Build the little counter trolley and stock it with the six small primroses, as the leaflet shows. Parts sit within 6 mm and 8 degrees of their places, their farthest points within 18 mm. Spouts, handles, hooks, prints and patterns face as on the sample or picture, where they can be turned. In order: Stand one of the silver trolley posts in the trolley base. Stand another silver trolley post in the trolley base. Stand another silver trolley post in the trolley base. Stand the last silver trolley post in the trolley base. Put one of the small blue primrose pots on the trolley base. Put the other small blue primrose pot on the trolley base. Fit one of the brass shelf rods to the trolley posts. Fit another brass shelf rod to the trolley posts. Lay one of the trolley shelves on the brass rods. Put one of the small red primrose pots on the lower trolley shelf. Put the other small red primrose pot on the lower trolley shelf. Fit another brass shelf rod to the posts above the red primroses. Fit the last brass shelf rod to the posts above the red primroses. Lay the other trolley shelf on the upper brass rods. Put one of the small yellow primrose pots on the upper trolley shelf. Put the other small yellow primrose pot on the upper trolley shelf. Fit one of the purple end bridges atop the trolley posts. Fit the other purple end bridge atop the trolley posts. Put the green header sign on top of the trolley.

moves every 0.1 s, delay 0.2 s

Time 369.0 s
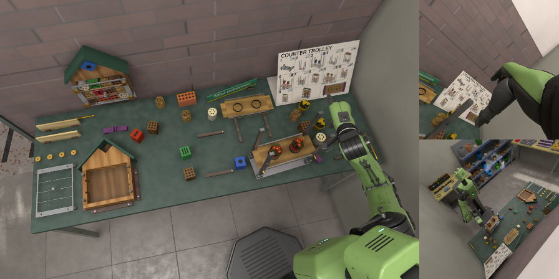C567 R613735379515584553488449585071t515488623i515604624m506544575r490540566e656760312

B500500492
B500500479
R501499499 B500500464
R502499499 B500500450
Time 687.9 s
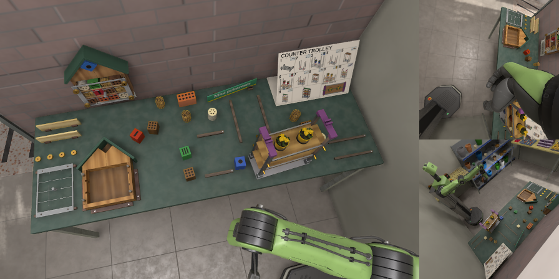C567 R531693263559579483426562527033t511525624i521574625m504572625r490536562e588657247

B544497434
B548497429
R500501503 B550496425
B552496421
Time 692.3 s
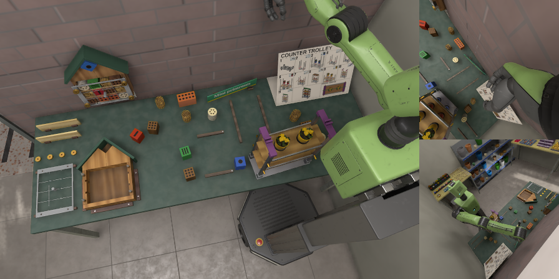C567 R554693450538579451456562565033t511525624i521574625m504572625r490536562e593657405

B500501581
B500501583
R500500500 B500501585
B500501584
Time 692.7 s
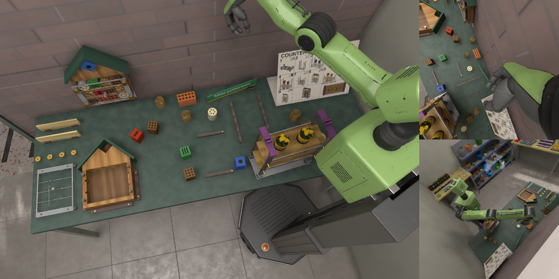C567 R521693431549579462441562552033t511525624i521574625m504572625r490536562e570657397

B500501583
B499501581
B499501579
B500501576
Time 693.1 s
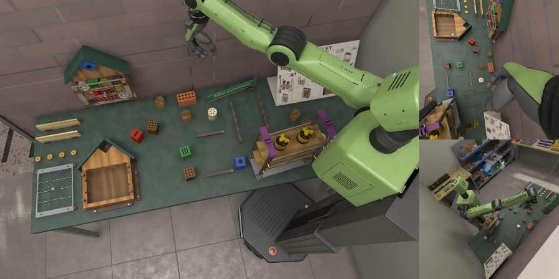C567 R493693405557578475430562536033t511525624i521574625m504572625r490536562e549657384

B500501571
B499501566
B499501560
B500501554
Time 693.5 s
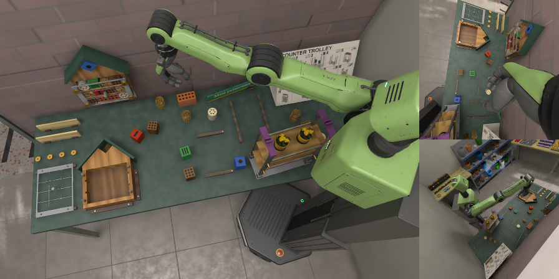C567 R477693380560578486425562522033t511525624i521574625m504572625r490536562e537657372

B500501547
R500500501 B499501540
R500500502 B499501532
B499501525
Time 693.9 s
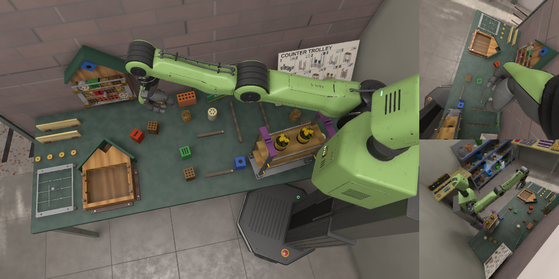C567 R467693358562578496422562510033t511525624i521574625m504572625r490536562e527657359

B500501516
R501500502 B500501508
hold
hold
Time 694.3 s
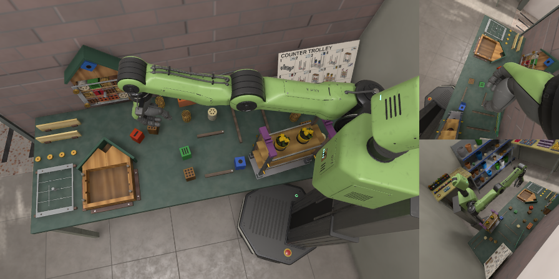C567 R464693348562579500422562505033t511525624i521574625m504572625r490536562e524657352

hold
hold
hold
hold
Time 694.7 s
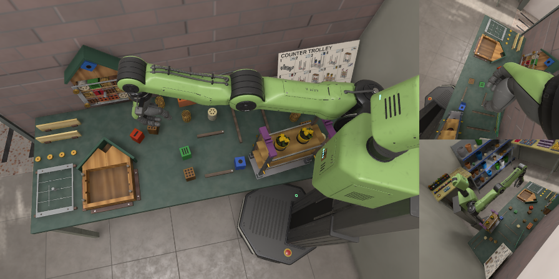C567 R464693349562578500422562505033t511525624i521574625m504572625r490536562e523657352

hold
R499503504499501500500t504500501i502500500m502499500r500502502 B500500500
R498508510499503501500t504503501i502491500m502495500r500504504
R495516518498505501500i502490500
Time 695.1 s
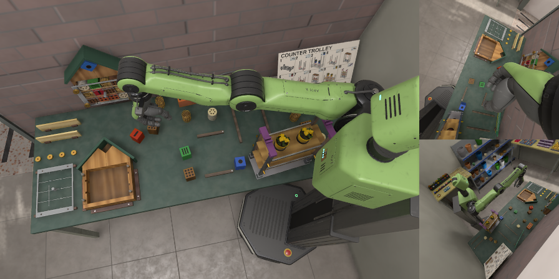C567 R464693349562578500422562505033t511525624i521574625m504572625r490536562e524657352

R494524526498507501500t501504500i501496500m501495500
R496532533498510500500t500502500m500499500
R498537536498511500500t501509497i500497499m500496498r500501499
R502540537499511500500t500501500i500497500m500498500r500501500
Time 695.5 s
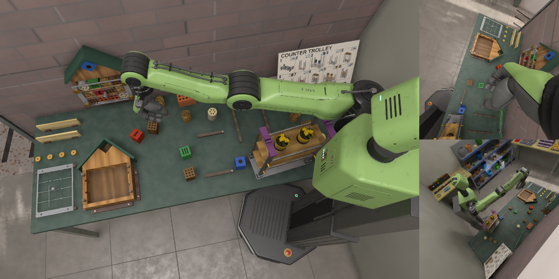C567 R463701357561579492422561510023t515529625i524567625m506567625r490540566e522665357

R505540536499511500500t500506498i499497499m500496499
R508540535500511499500t501512496i499495498m500494498r500500497
R510540534501512498500t500497501i500500501m500500501r500499500
R511541534501511499500
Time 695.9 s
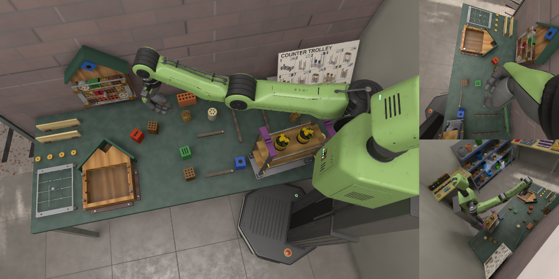C567 R465720374558578480425562524010t515537622i523563624m506562624r490541565e524686368

R512541533502511500500r500500502
R513541533503511501500m500501500
R514540533503511501500
R516540532504510501500t500499500
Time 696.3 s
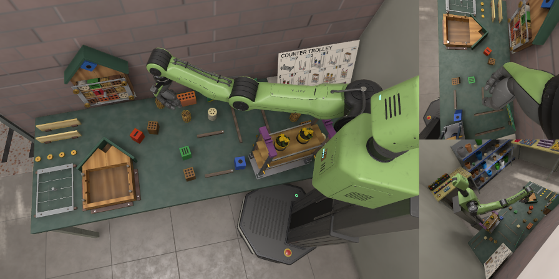C567 R470738388555579472431561538019t515530625i524564626m506564626r490540566e529701376

R517540532504510501500
R519540531505510501500
R520539531505510502500
R521539531506510502500
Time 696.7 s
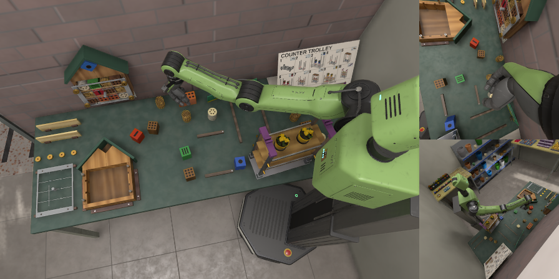C567 R476753400550581469436559550019t515530624i524564626m506564625r490540566e535710381

R522538532506509502500
R524536532507509502500
R525535531507509503500
R525535531508508503500
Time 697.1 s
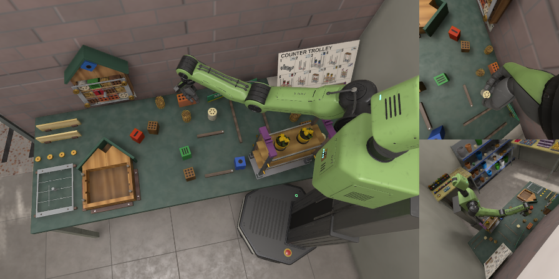C567 R486772415543585470444551565020t515529624i524564626m506564625r490540566e548725387

R526535531508508504500
R527534531508508504500
R528532532509507504500
R529531532509507505500
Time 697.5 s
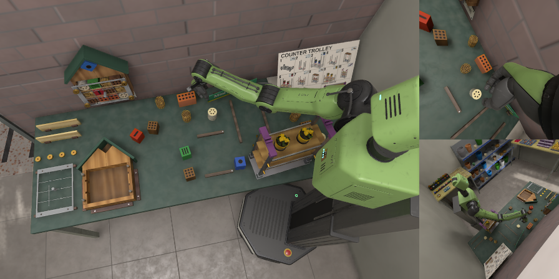C567 R497787428535590475450540577020t515529624i524564626m506564625r490540566e560734391

R530530532509507506500
R531529532509506506500
R531528533509506507500
R531526533509505508500
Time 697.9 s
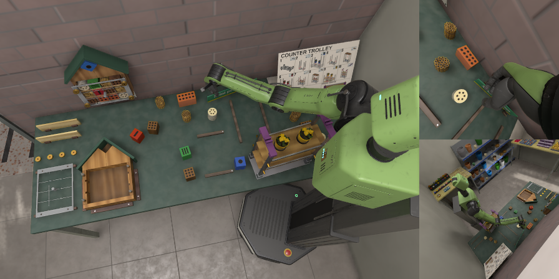C567 R509800442526595485456526586020t515529624i524564626m506564625r490540566e574740395

R532525533509504509500
R533523532509504509500
R532520530508503510500
R527516526507502510500
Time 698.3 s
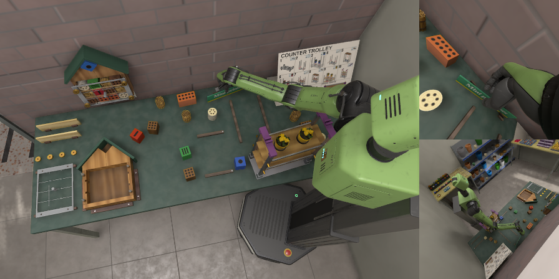C567 R523811456513599497460508591020t515529624i524564626m506564625r490540566e589743399

R521512520505502508500
R514507514503501505500
R508504508502501503500
R504501504501500502500
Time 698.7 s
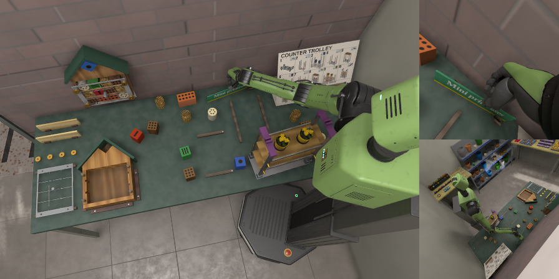C567 R532817465502600504462497593020t515529624i524564626m506564625r490540566e598743402

hold
hold
hold
hold
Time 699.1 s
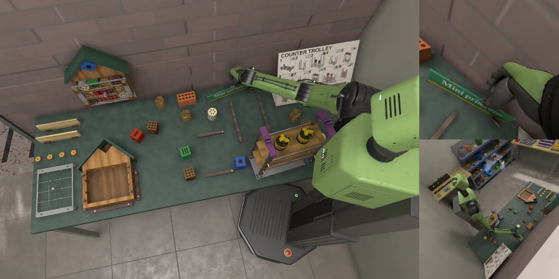C567 R533818466500600505462495592020t515529624i524564626m506564625r490540566e599743402

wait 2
R499503500
R499508501499500500500
R498514502
R498518503498499501500
R498517503
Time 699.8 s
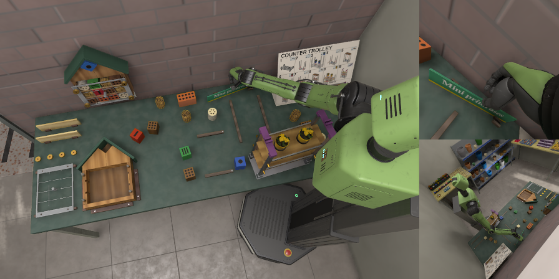C567 R532819466500600505462496593020t515529624i524564626m506564625r490540566e598743402

R498514502
R499510501499500500500
R500508500499500500500
R500506500
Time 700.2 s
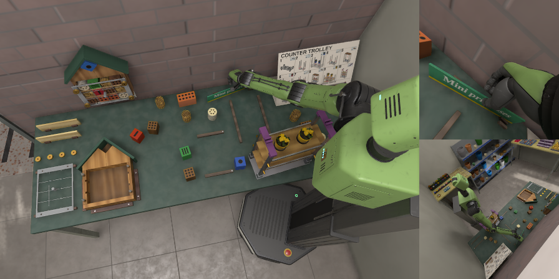C567 R531826467499600503461497592020t515529624i524564626m506564625r490540566e590742401

R500505500
R501505500499500500500
R500506500
R499505500
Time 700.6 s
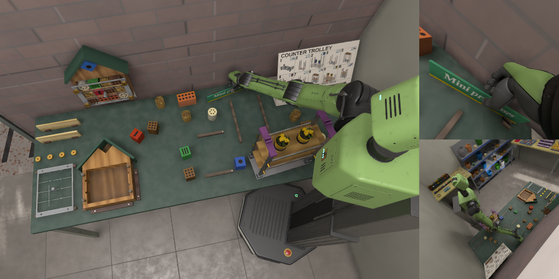C567 R531830467499600501461499592020t515529624i524564626m506564625r490540566e585741401

R500504500
R500503500
R501503500500500500500
R500502500
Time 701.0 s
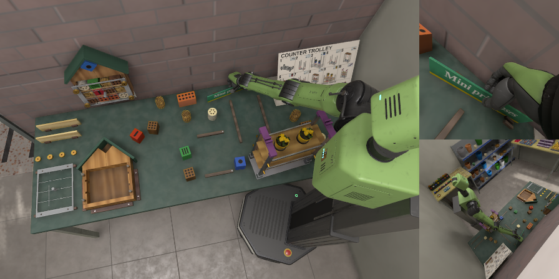C567 R531832467499600500461499592020t515529624i524564626m506564625r490540566e581739402

R500502500500500500500
hold
hold
hold
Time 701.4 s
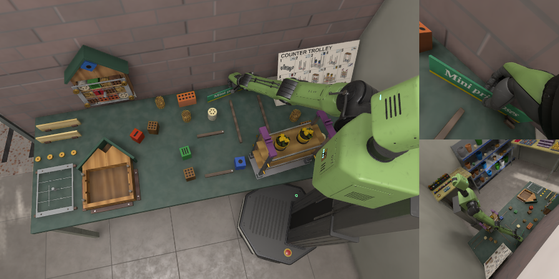C567 R531833467499600500461499592020t515529624i524564626m506564625r490540566e578737402

hold
hold
hold
R500500501
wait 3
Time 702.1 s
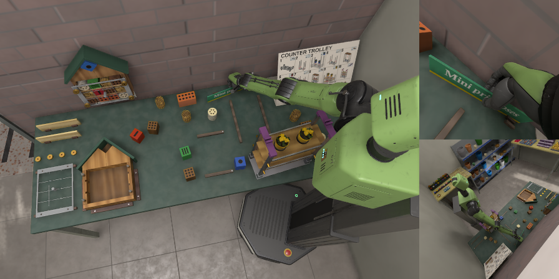C567 R531833467499600500461500592020t515529624i524564626m506564625r490540566e578737402

Rt500505500i500494500m500496500
Rm500495500
Rt500505500i500493499m500495500
Rt500505500i500493499m500495500
Rt500505500i500494500m500495500
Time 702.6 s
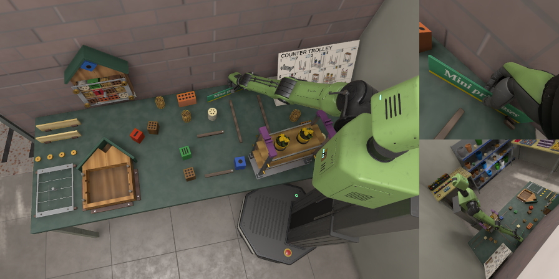C567 R531833468499600500461500592011t515533625i524559626m506560625r490540566e577737402

Rt500505500i500495500m500495500
Rt500500499i500500499m500495500
Rt500508497i499495498m500497498
Rt502524490i497488495m499491494r500500498
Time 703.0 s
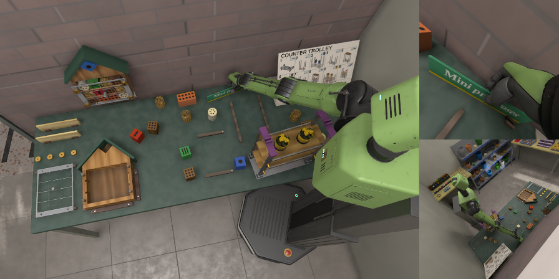C567 R531833468499600500461499592003t515537625i524554626m506555626r490540566e577737402

Rt505537481i495482492m498486490r500500497
Rt506539479i495481491m498483490r500500497
Rr500500497
Rm495482490r500500497
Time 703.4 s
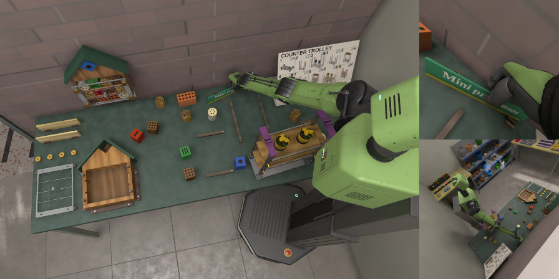C567 R531833468499600500461500592000t515539624i526551625m509554625r490540564e577737402

Rt507537479m497481489r500500497
Ri496481490r500500497
Rr500496500
Ri496480490
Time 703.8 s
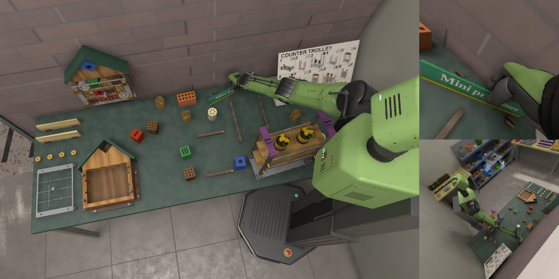C567 R531833468499600500461500592000t514540624i523552625m506554625r490540560e577737402

hold
hold
hold
hold
hold
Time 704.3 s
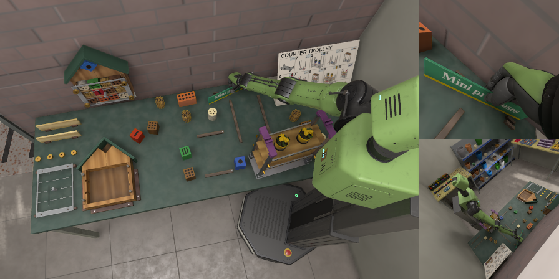C567 R531833468499600500461500592000t514540624i523553625m506554625r490537560e577737402

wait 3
R500499500
R500497500
R501496500
R501495499
R500493499501500500500
R500492500
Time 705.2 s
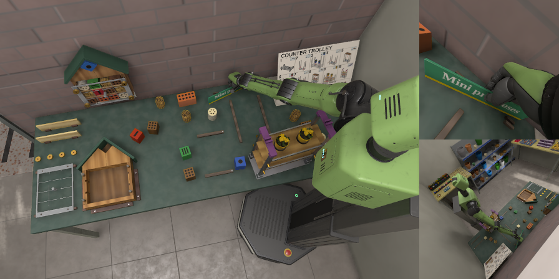C567 R532832468499600501461499592000t514540624i523553625m506554625r490537560e582739402

R500491500501500500500
R500490499
R501487499501501500500
R501484498
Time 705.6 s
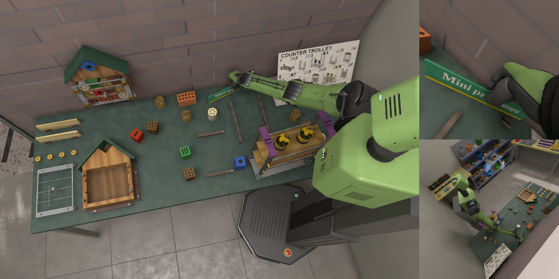C567 R532829468499600502461498592000t514540624i523553625m506554625r490537560e587741401

R501482498501501499500
R502482497502500499500
R502485498
R501490498
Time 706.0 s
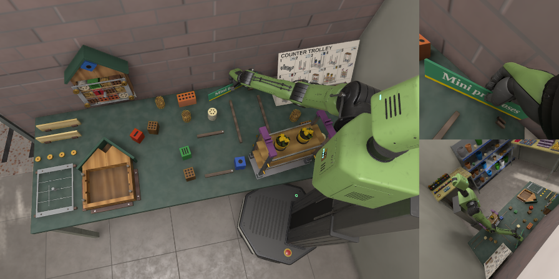C567 R532821467500600504463496593000t514540624i523553625m506554625r490537560e596743402

R499495499500501500500
hold
hold
hold
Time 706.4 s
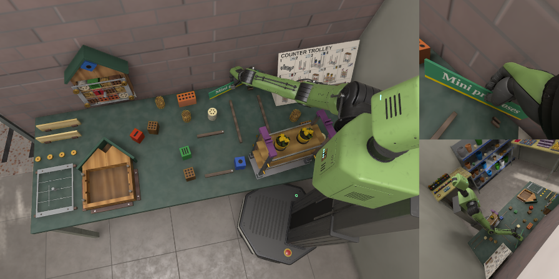C567 R533818467500600505463495593000t514540624i523553625m506554625r490537560e599743402

hold
R497498497499500499500
R493494493499500497500
R485486488498500495500
R477478483497500494500
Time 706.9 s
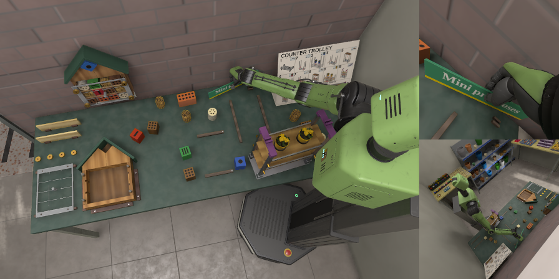C567 R532817466501600504463497593000t514540624i523553625m506554625r490537560e597743402

R470469479496500495500
R468463478496499496500
R469459478497498497500
R471458479498497499500
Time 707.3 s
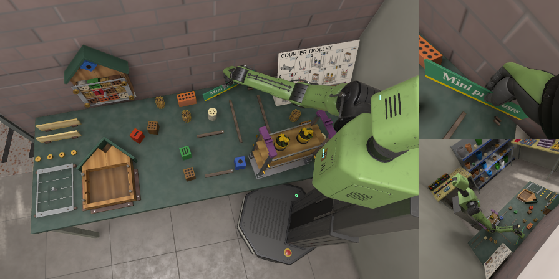C567 R522807458509600499463504593000t514540624i523553625m506554625r490537560e590743401

R473456479498497500500
R475454480499497501500
R477453480499497502500
R479453480500497503500
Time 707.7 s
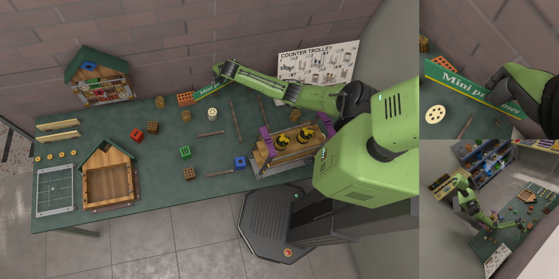C567 R510788450510599497459507591000t514540624i523553625m506554625r490537560e583741400

R482451480500496503500
R484450480501496504500
R487450480501496505500
R489449480501496506500
